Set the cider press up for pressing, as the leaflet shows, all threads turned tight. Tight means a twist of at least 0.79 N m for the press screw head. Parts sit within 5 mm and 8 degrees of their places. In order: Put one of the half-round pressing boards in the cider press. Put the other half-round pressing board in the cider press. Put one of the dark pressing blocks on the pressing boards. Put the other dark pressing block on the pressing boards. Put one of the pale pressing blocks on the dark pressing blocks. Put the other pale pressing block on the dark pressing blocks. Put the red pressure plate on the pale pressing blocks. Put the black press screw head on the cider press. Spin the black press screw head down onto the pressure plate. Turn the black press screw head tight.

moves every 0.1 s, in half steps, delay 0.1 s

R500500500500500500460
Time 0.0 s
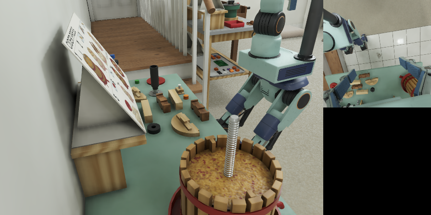C530 R608537444501600501534500406138e616473531

R497492500500500500460
R493478502500500500460
R470472504500500500460
R440472509500500500460
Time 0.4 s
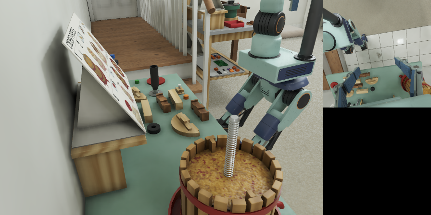C530 R607533445501600500535500406109e616473531

R408486515500498500460
R385506522500498500470
R380524528502498501500
R381536534
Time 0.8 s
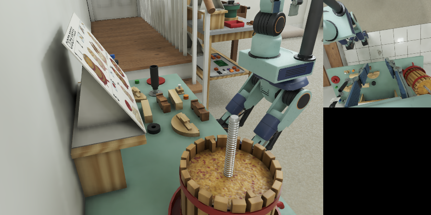C530 R585532448501600500535500406058e613473531

R387548542
R394556549
R402560552
R405564555500498503500
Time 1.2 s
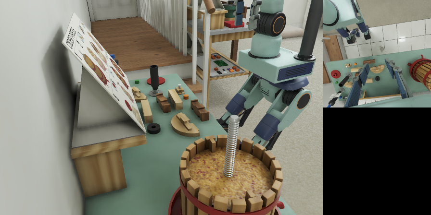C530 R561543458501600500536500407058e609474531

R405566558
R405562558
R401560557
R396558556500498500500
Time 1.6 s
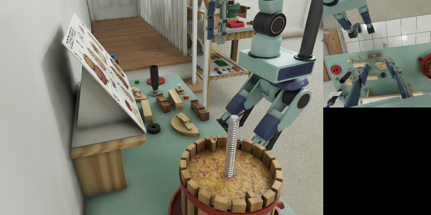C530 R540557471501600500537500407058e603475531

R396556556500496500500
R398554554
R398556557500496503500
R398556557500494503500
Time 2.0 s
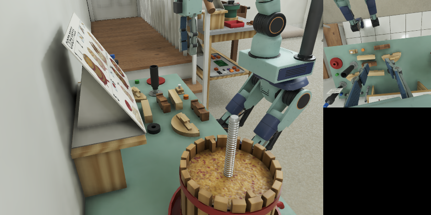C530 R517570483502600500539499408058e589478530

R401556557500494503500
R401558557500494503500
R402560558500496503500
R404560559500496503500e423550518
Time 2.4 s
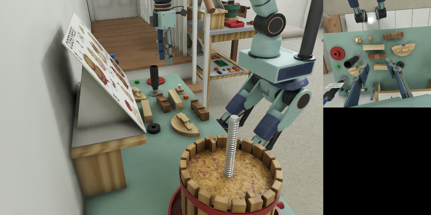C530 R495583496501600500543500410058e573486531

R404560562500496503500
R404560562500496503500
R409558559
R418554556
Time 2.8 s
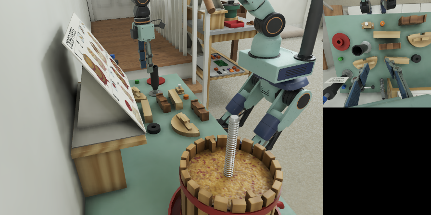C530 R474596510501600500546500411058e556499535

R430546550
R442538540
R461526527
R474516517500502503500
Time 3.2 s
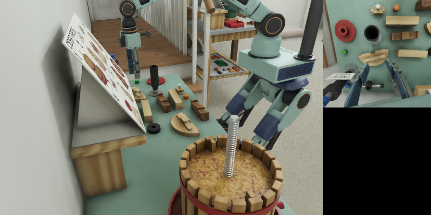C530 R460606520501600500546500411058e544513538

R487508509
hold
hold
R498498499500500500500
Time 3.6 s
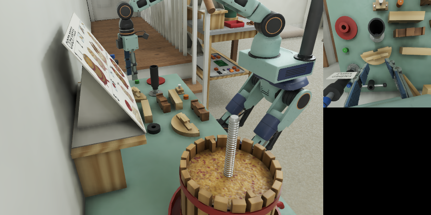C530 R458608522500600500545500411058e541516538

hold
hold
hold
R503514500
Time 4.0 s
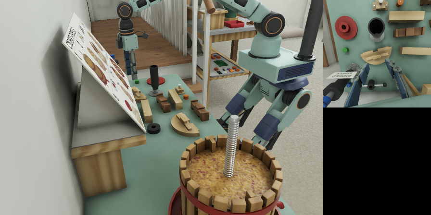C530 R458607522500600500545500411058e541517538

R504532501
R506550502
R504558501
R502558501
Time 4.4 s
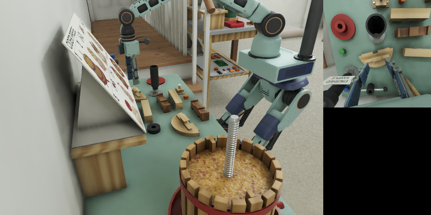C530 R459615522500600500545500411058e541518538

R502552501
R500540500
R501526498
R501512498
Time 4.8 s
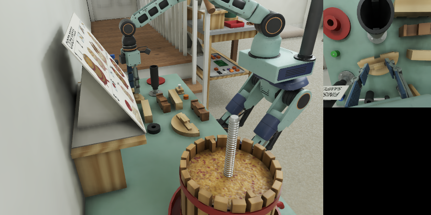C530 R459626522500600500545500411058e538522538

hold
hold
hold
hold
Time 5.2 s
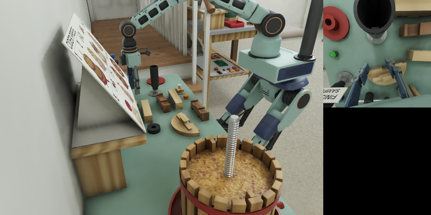C530 R459627522500600500545500411058e538522538

hold
R500486500
R500470500
R498444499
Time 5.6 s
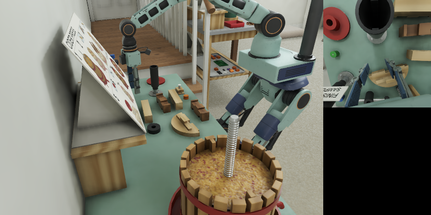C530 R459625522500600500545500411058e538522538

R497428495499500502500
R486432480496498505500
R473452466496496507500
R466482460495494509500
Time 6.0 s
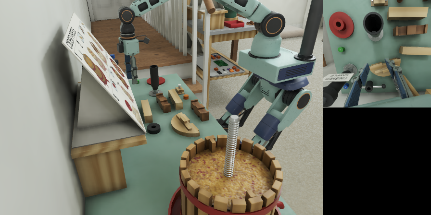C530 R457611519497600498546500411058e541517538

R467506461494494513500
R478514476493498515500
R491508489492500512500
R498500499496500507500
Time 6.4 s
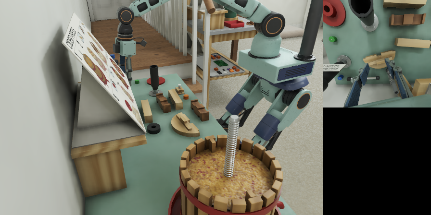C530 R451611512488599494548500412058e541518536

hold
R500500500499500502500
hold
hold
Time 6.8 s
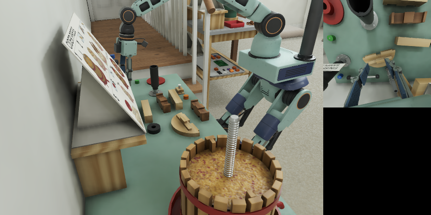C530 R451611512486599492548500412058e542515537

hold
R494510492
R486520483500498500500
R481534476
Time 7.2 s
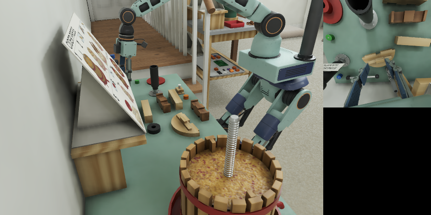C530 R450613511486599492548500412058e541516537

R481542476
R487548484
R495548493
R498536499
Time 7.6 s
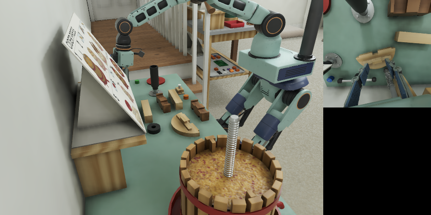C530 R447622507486599492549500413058e537525534

R500524500
R500510500
R500502500
R500500500
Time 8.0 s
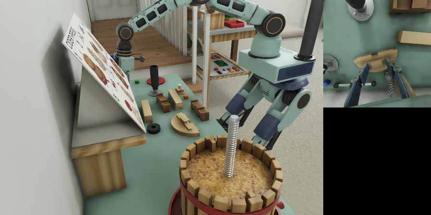C530 R447626507486599492549500413058e536527534

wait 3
R500500500501498498460
R500500500501498498460
R500500500500500500460
R500500500500500500460
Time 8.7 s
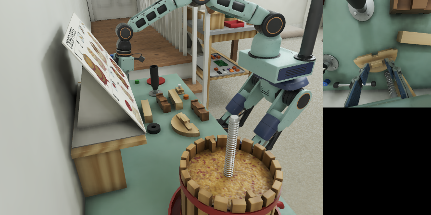C530 R447627507487599492550500413051e536528533

R500500500500500500461
hold
hold
hold
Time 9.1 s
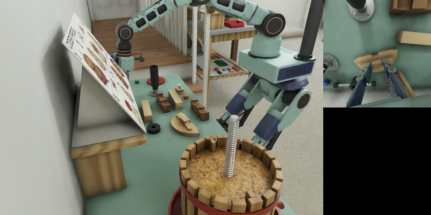C530 R447627507487599492550500413036e536527533

R500492500
R500476500
R506448505
R515418513500498500500
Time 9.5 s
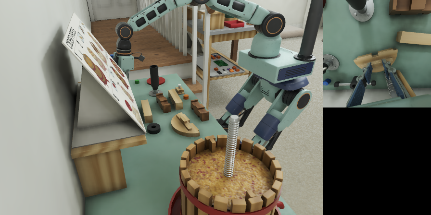C530 R447625507487599492550500413036e536526533

R537402521500496500500
R560398528500492500500
R580406514498490499500e570404532
R592418485500492497500e573414516
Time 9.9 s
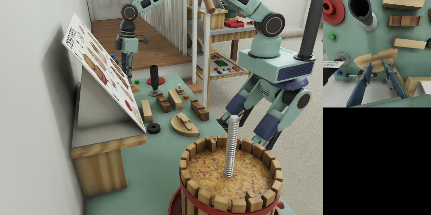C530 R454605511486599492552501415036e546510538

R594432452501494496500
R588440426500496497500
R581450409
R578456401
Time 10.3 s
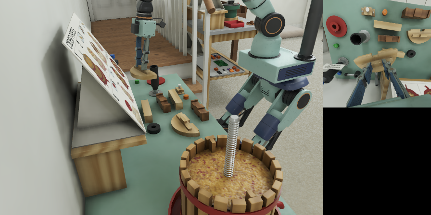C530 R474589503486599491556500417036e562493538

R576458397501502498500
R573458394500506500500
R573460394498508499500
R573462397498512499500
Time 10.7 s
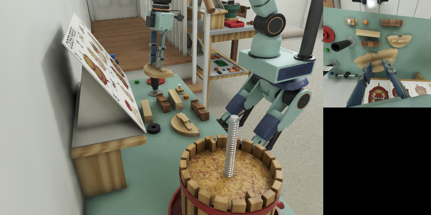C530 R491579480486599492555501416036e573486530

R572460398498514499500
R573460397498512499500
R571462400500512500500
R568464406500512500500
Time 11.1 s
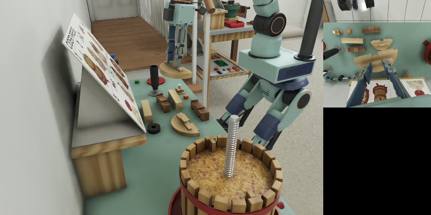C530 R507571458486599493546500411036e579484522

R561470418498510499500
R546476434498506499500
R532482454497504500500
R521488470497504500500
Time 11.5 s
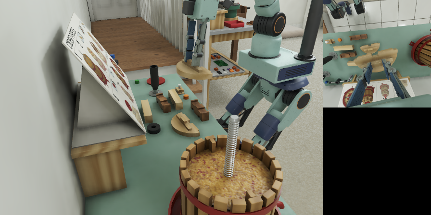C530 R520564440486599495540501408036e582485513

R512492484
hold
hold
R502500501
